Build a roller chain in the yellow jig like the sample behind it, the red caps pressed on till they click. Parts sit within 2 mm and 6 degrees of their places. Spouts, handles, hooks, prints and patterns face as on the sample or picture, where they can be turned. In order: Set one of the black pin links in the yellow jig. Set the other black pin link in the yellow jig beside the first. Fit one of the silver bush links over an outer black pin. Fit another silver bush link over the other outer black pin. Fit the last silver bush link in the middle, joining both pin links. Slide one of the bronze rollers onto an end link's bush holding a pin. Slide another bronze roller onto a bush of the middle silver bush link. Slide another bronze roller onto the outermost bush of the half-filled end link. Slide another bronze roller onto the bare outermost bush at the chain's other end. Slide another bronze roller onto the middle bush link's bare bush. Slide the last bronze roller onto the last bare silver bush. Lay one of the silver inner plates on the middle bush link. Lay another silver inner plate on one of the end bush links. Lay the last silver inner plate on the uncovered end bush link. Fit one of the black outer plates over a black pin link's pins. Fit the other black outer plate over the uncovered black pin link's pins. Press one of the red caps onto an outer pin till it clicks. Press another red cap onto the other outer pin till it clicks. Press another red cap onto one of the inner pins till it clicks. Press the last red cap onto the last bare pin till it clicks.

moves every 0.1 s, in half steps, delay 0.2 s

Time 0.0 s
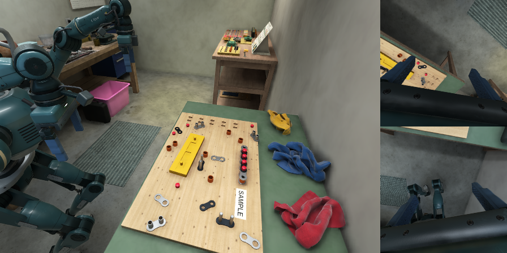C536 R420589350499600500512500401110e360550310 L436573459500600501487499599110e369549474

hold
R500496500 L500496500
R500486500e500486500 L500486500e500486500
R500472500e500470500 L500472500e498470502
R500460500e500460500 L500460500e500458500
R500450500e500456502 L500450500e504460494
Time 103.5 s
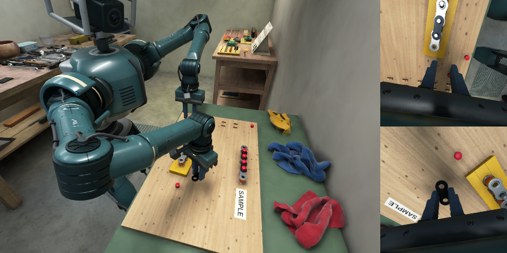C536 R505632366499600499430500571020e460559311 L499617432500600500406500534027e509538505

R470482584500472500500 L494570568
R476490571500472500500 L496576542
R479498559500472500500 L497568524
R484506543502472502500 L499554512
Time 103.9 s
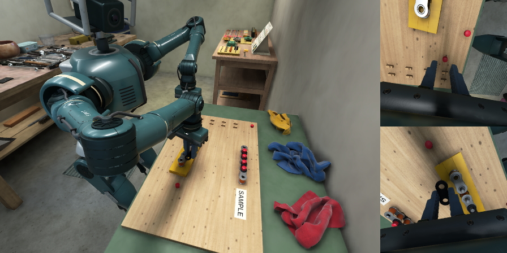C536 R498627385500600499416501554020e469556319 L497628449500600500406500534027e507547518

R490512529502472502500 L500540504
R495516516500478500500 L500528500
R498514506 L500520500
R500510502500496500500 L500512500
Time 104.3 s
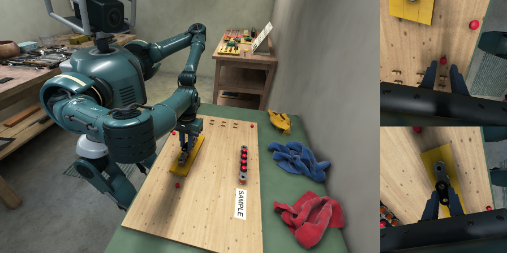C536 R495629393499600500407499536020e473558323 L497639451500600501406499534027e509552518

R500506500 L500506500
hold
hold
hold
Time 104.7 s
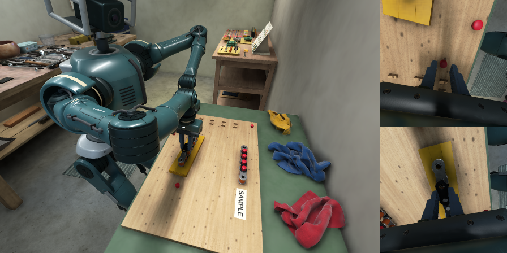C536 R495631394499600499406500533020e473559324 L497641451500600501406499534027e510553517

R500502500500502498500 L500504500
R500504500 L500508500
R500506500500502498500 L500514500
R500508500 L500520500e506504492
R500510500 L500518500
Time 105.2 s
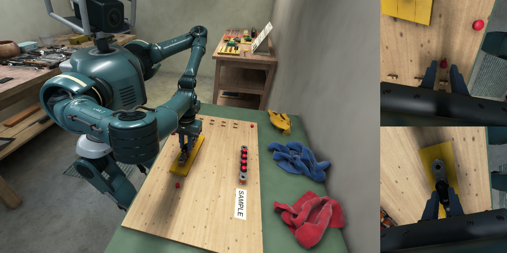C536 R495631394500600499406500534020e473559324 L497642451500600501406499534027e510554517

R500512500 L500510500
R500514500
R500516500
hold
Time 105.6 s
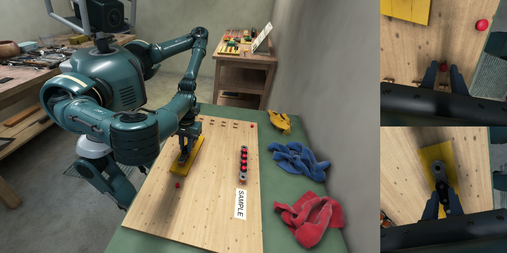C536 R495634393501600499406501535020e474560324 L497646451500600501406499534027e511555516

R500504500
hold
hold
R500500500500500500510 L500500500500500502473
R500500500500500500507
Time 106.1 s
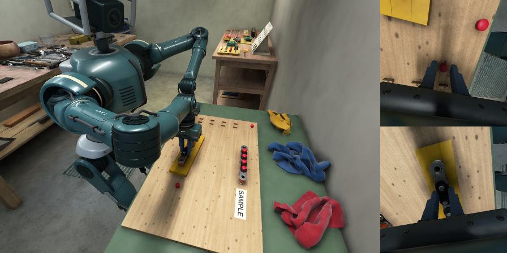C536 R495635394501600499406501535020e474561324 L497646451500600501406499534027e511554516

L500500500500500500500
hold
hold
hold
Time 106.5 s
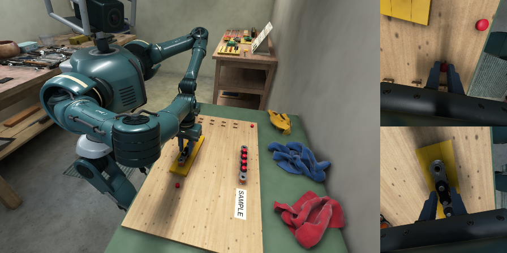C536 R495635394501600499406501535027e474561324 L497646451499600501406499534015e511555516

R500494500500502500500 L500494500
R500480500500504500500 L500484498
R498460496500508500500 L501474488
R497438488500514500500e479462485 L505464474
R492428466500518500500e462458472 L506458456
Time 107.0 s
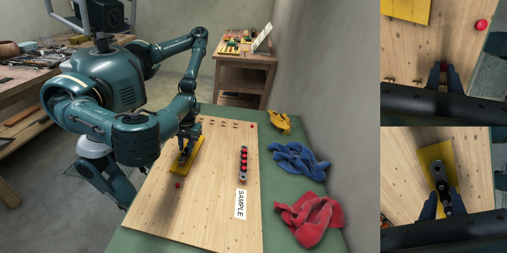C536 R495632393501600499407501536027e473559323 L497643451499600501406499534015e511553516

R487432443500520502500e443470451 L509456439
R482452421502518502500e427488438 L510460427
R481478407500518500500e416502432 L510466423
R481510407500518500500e419518440 L510470423
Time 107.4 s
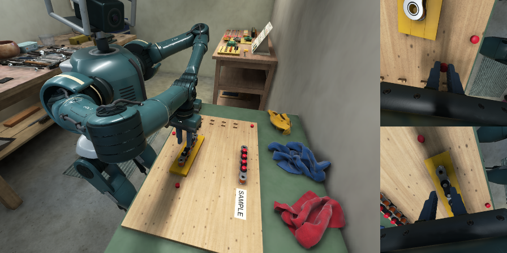C536 R493618385500600499413500548027e462553314 L498635441499600501406499534015e513547505

R483538413500520500500 L510472425
R486560431500518502500 L510478433
R489572453498518502500 L509486439
R494570472498518500500 L507494450
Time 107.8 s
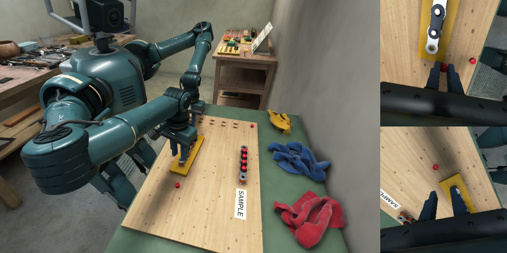C536 R490622366500600500420500560027e446559303 L501628425499600501406499534015e515545491

R497562486498520500500 L508500460
R500548494500520500500 L506506470
R500534498500518500500 L503510480
R500522500500514500500 L501514488
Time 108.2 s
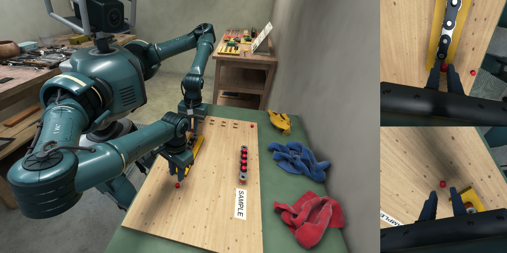C536 R488636360499600500429500571027e445565301 L502627415499600501406499534015e516546483

R500518500 L502514496
R502512500e504498502 L500510500
R502506500 L500506500
hold
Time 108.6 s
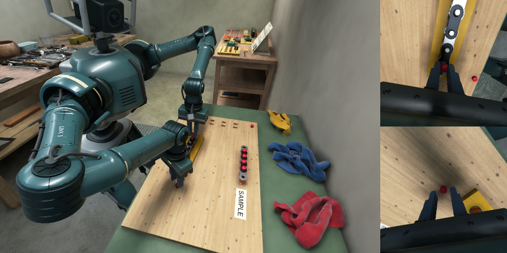C536 R488641360499600500435500576027e445566302 L503630412499600501406499534015e516548481

R500500500
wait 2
R500500500 L500502502
L500504502
L500506502
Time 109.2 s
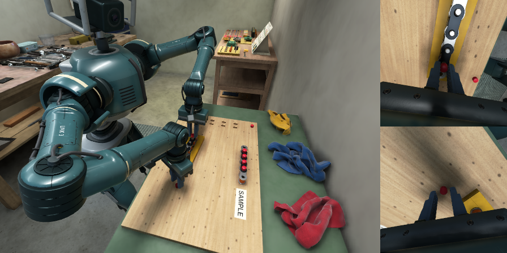C536 R488641360499600500435500576027e446566302 L503631412500600501406499534015e516548481

L500506500
L500508500
L500512500
L500512500
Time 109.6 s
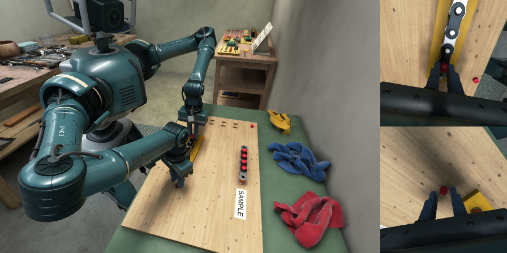C536 R488641360499600500435500576027e446566302 L503632413499600501406499534015e517549481

L500508498
L500504500
L500504500
hold
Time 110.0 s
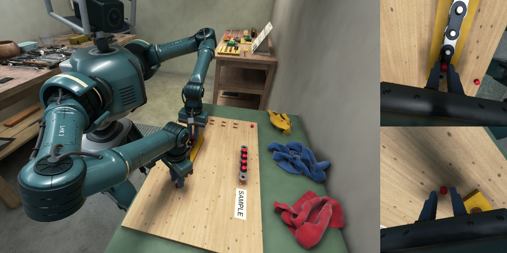C536 R488641360499600500435500576027e446566302 L503634412500600501406499534015e517549480

hold
L500504500500500500510
L500504500500500500507
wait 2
L498492500
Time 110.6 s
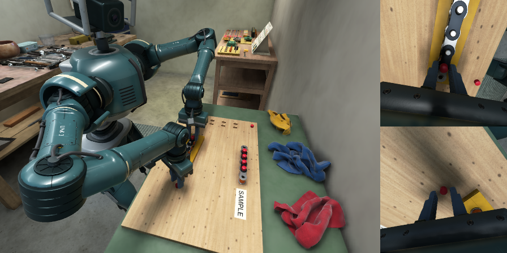C536 R488642360499600500435500576027e446566302 L503634412500600501406499534022e517550480

L498480500
L500476500
L500484500
hold
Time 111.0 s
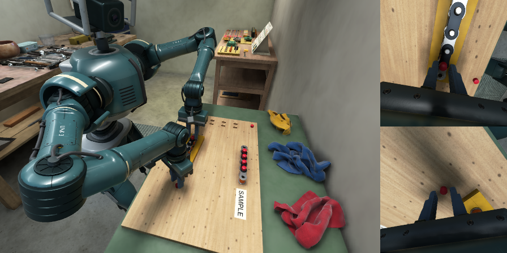C536 R488641360499600500435500576027e446566302 L502631412500600501406499534022e517548481

hold
L500500500500500500478
hold
hold
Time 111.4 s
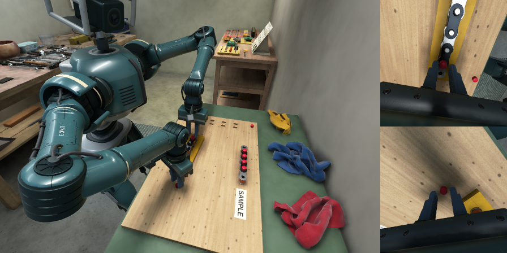C536 R488641360499600500435500576027e446566302 L502630412500600501406499534019e516548481

hold
hold
hold
hold
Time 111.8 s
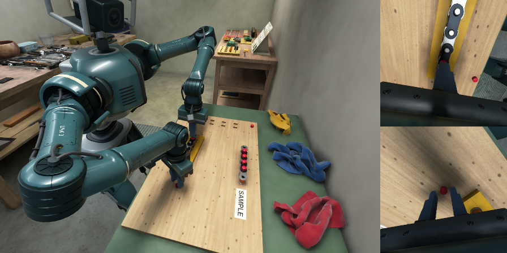C536 R488641360499600500435500576027e446566302 L502630412500600501406499534000e516548481

L500502500
L500506500e498496496
L500514500
L500518500
L500526500
L500532500
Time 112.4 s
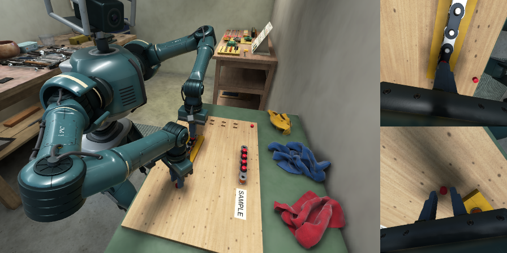C536 R488641360500600500435500576027e446566302 L502631413500600500406500534000e516547481

L500532500
hold
L500516500
L500502500
L502496500
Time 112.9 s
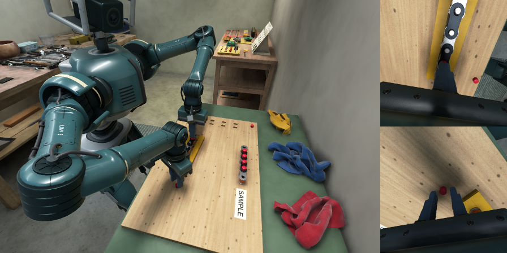C536 R488641360500600500435500576027e446566302 L502631413500600500406500534000e516548481

L502494500500500500522
hold
hold
hold
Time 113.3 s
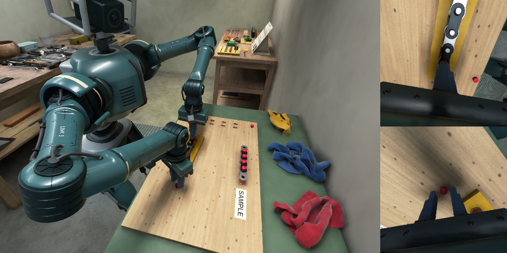C536 R488641360499600500435500576027e446566302 L503631413500600501406499534004e516547481

hold
hold
hold
L498510500
L498518500
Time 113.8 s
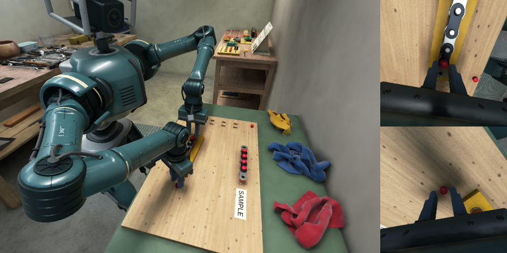C536 R488641360499600500435500576027e446566302 L503630413500600501406499534022e516547481

L500518500
L502510498
hold
L500502500
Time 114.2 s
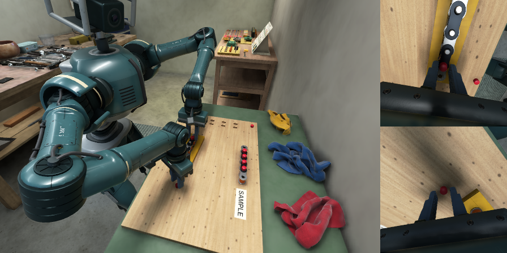C536 R488641360499600500435500576027e446566302 L502634412500600501406499534022e517549480

L500500500500500500478
hold
L500500500
hold
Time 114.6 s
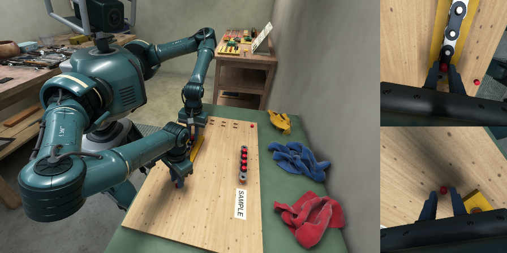C536 R488641360499600500435500576027e446566302 L502634412500600501406499534016e517549480

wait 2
R500504500500502500500 L500498500
R500508500 L500496500
R500514500500502500500 L500494500
R500520500
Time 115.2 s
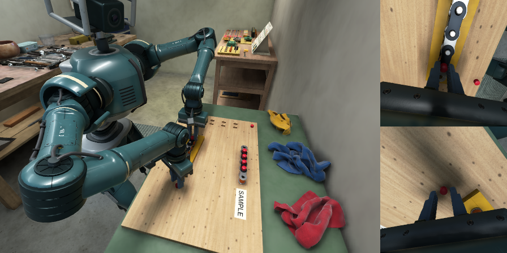C536 R488642360499600500436500576027e446566302 L502634412500600501406499534015e517549480

R498518500
R500510500
R500504500
hold
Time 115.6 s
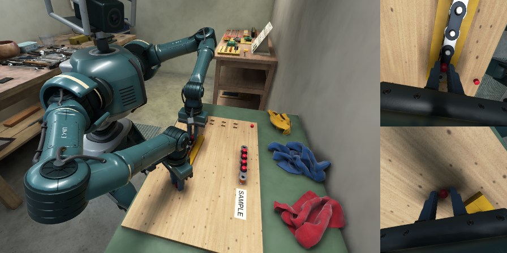C536 R488645360499600500436500577027e446568302 L502633412500600501406499534015e517549480

hold
hold
L500502500
R500500500500500500473 L500504500500500500510
L500504500500500500507
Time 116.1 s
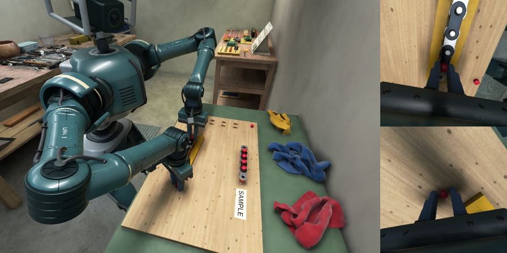C536 R488646360499600500436500577027e446568302 L503633412500600501406499534015e517549480

hold
hold
L498498500
R500492500500498500500 L500486500
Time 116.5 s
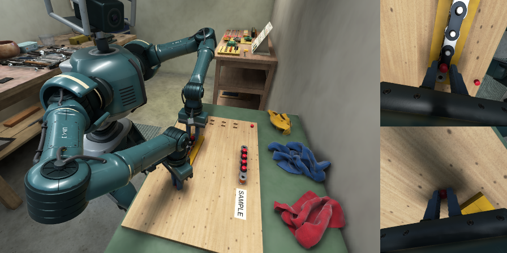C536 R488646360499600500436500577015e446568302 L503634412500600501406499534025e517549480

R500484502500494500500 L506474504
R500476508500490500500 L531468516
R503470514500486500500 L560470531
R505466526500484500500 L584482541
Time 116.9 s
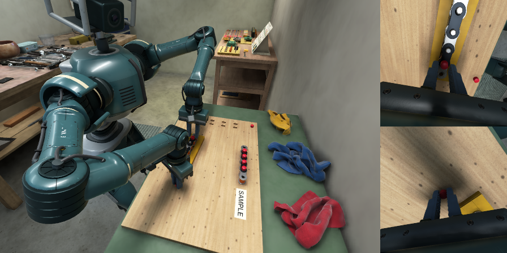C536 R488643361499600500433500574015e446567302 L505629414500600501406499535022e516547483

R506466534500484500500 L595498547500500500504e499508554
R508466542500484500500 L597508549e499512548
R508468546500486500500 L599510549500500500500e500518540
R509470550500486500500 L601512551
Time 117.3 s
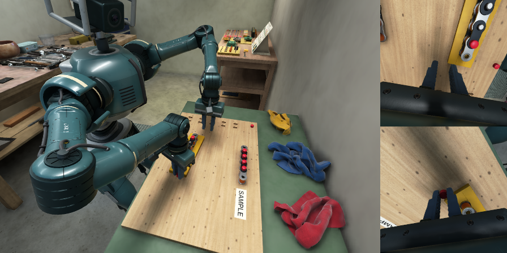C536 R490635367500600500425500566015e451563305 L524628423499600501406499535026e516549494

R509474550500486500500 L599512551
R509478548500484500500e540480532 L597512549
R510480544500484500500e536480530 L599512549
R508484540502486500500 L597514549
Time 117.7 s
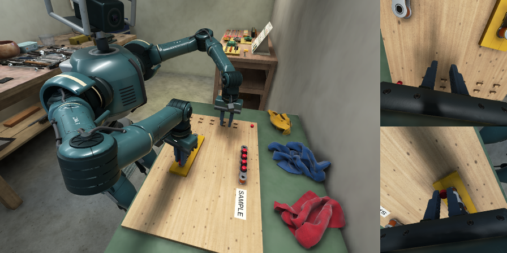C536 R492630378500600499418500557015e460559311 L545630434499600501406499534026e517554500

R506488536502486500500 L597514549
R506492532500484500500 L593518545
R506496528500484500500 L584520539
R505502524500484500500 L568522532
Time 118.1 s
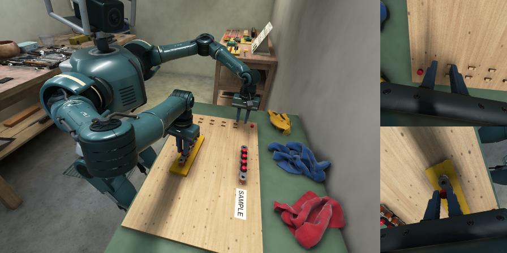C536 R493627385500600500412500548015e466557317 L566634444499600501406499534026e518560499

R503506518500486500500 L551522525
R503510512500486500500 L535524514
R502512506500486500500 L523524509
R500512502500490500500 L510518503
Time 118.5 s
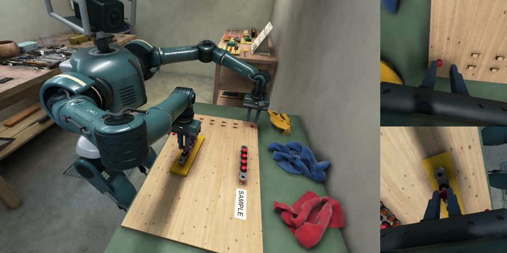C536 R494628390500600499407500538015e470558320 L577638450499600501406499535026e519566494

R500510502 L504514502
R500508502
L500504500
hold
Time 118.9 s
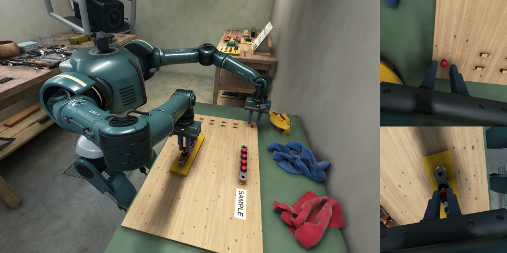C536 R494630390500600499406500533015e471559320 L579641450499600501406499535026e520568493

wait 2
R500502498
R500504498
R500506500
R500506500
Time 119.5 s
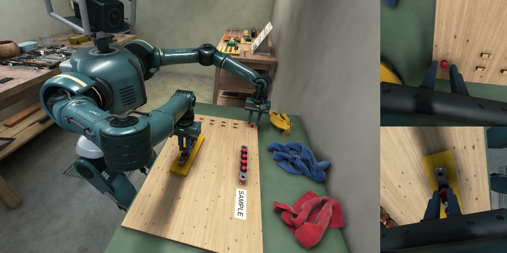C536 R494631390500600499406500534015e471559320 L579642450500600501406499535026e520568493

R500510500
R500512500
R500512500
R500512500
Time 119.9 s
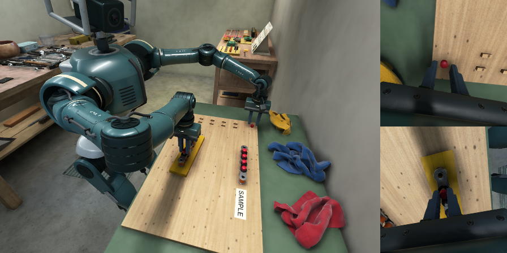C536 R494632390500600499406500534015e471560320 L579642450500600501406499535026e520568493

hold
hold
R500494500
R500480500
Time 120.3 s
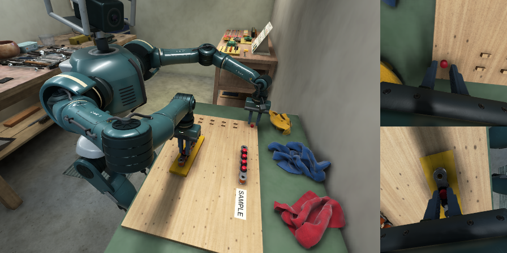C536 R494634390500600499406500534015e471561320 L579642450500600501406499535026e520569493

R500480500
R500488500
hold
hold
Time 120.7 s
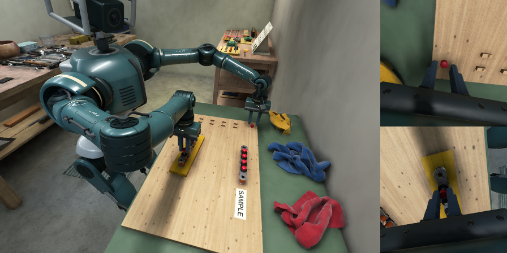C536 R494630390500600499406500534015e471559320 L579642450500600501406499535026e520568493

hold
R500502500
R500504500
R500506500
R500508500
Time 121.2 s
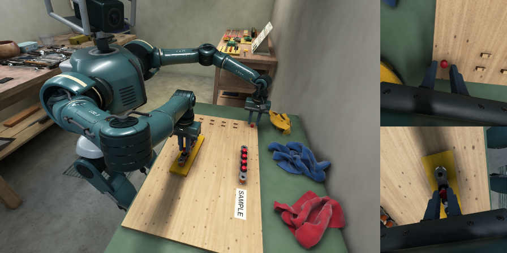C536 R494630390500600499406500534015e471560320 L579642450500600501406499535026e520568493

R500510500
R500512500
R500512500
R500510500
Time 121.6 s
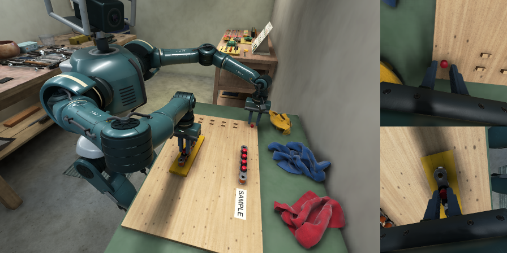C536 R494632390500600499406500534015e471561320 L579642450500600501406499535026e520568493

R500506500
hold
hold
R500502500500500500510
R500502500498500500507
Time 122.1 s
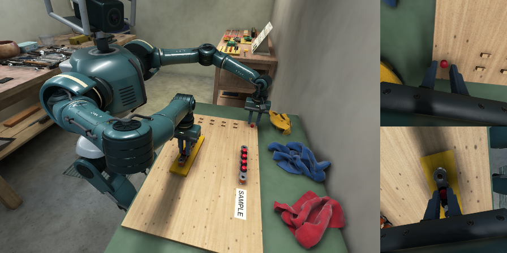C536 R494634390500600499406500534015e471561320 L579642450500600501406499535026e520568493

hold
R502500500500500500500
R500492498e496488498
R500480498
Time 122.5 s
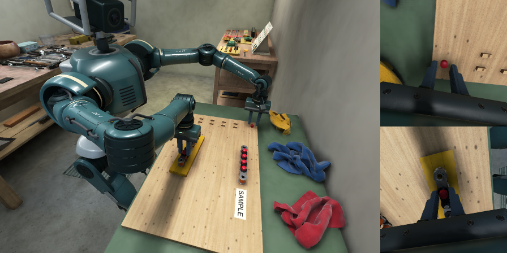C536 R494634390500600499406500534022e471561321 L579642450500600501406499535026e520568493

R500478500
R500486500
R500494500
hold
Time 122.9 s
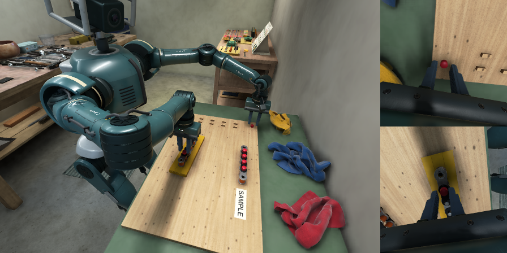C536 R494630390500600499406500534022e471559320 L579642450500600501406499535026e520569493

hold
R500500500500500500478
hold
hold
hold
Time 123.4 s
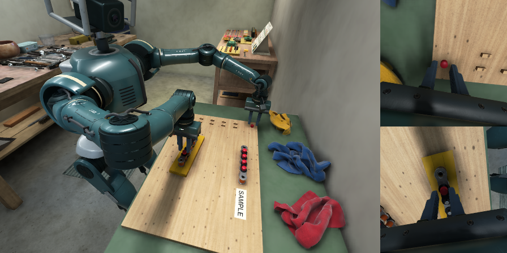C536 R494630390500600499406500534017e471558320 L579642450500600501406499535026e520569493

hold
hold
hold
R500504500
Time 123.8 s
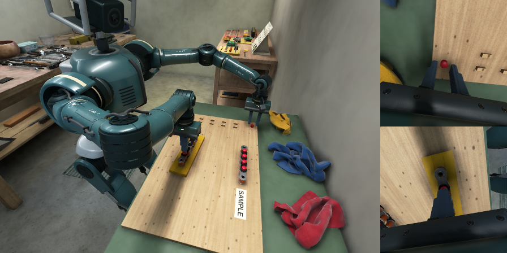C536 R494630390500600499406500534000e470558320 L579642450500600501406499535026e520569493

R500508500
R500512500
R500518500
R500524500
R500530500
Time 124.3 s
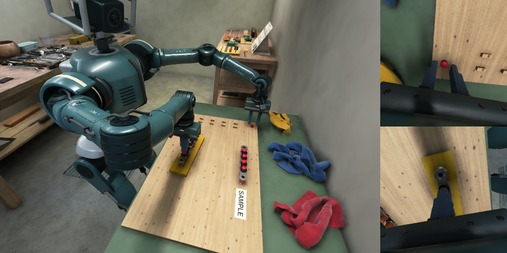C536 R494631390500600499406500534000e471559320 L579642450500600501406499535026e520568493

R500532500
R500530500
R500516500
R500500500
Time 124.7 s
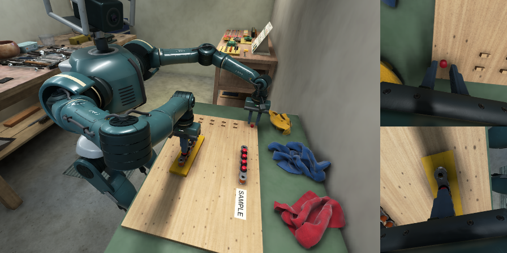C536 R494631390501600499406501534000e471559320 L578641450500600501406500535026e520569493

R500494500
R500492500500500500522
hold
hold
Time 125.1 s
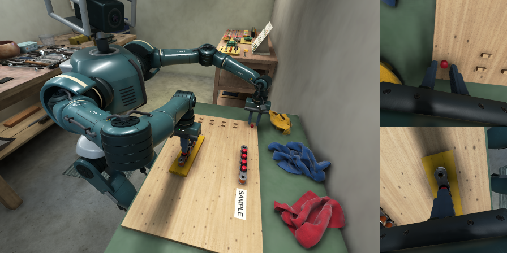C536 R494631390500600499406500534000e471559320 L579642450499600501406499535026e520569493

hold
hold
hold
R500502500
